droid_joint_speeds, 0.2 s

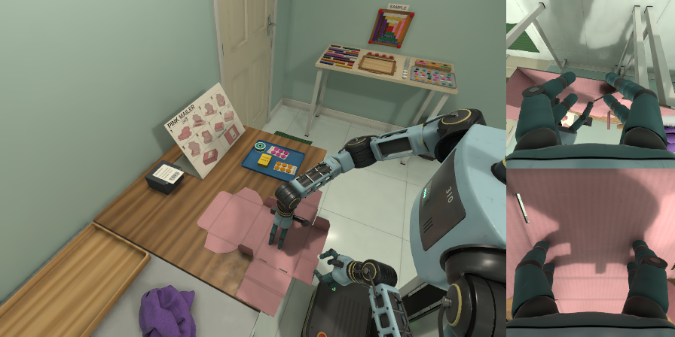R joints 47 13 -75 73 49 -81 -30, 448 -29 775, 0 0 -100, 2 100 0, 112, tips 19 -66 131, 19 66 131, -19 66 131, -19 -66 131. L joints -12 36 -63 126 -24 -66 -16, 264 52 791, 54 -20 -82, 6 98 -20, 40, tips 18 28 131, 19 -28 131, -19 -28 131, -19 28 131. Torso joints 753. Base. Camera 343 461 1636, 29 -62 -72, -90 -43 0

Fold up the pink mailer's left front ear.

[0.00, 0.00, 0.00, 0.00, 0.00, 0.00, 0.00, 0.10, 0.000, 0.000, 0.000, 0.000, 0.000, 0.000, 0.000, 0.000, 0.000, 0.000, 0.000, 0.000, -0.17, -0.41, -0.30, -0.63, -1.20, -0.17, 0.38, 0.64, 0.000, 0.000, 0.000, 0.000, 0.000, 0.000, 0.000, 0.000, 0.000, 0.000, 0.000, 0.000, 0.000, 0.000, 0.000, 0.00]
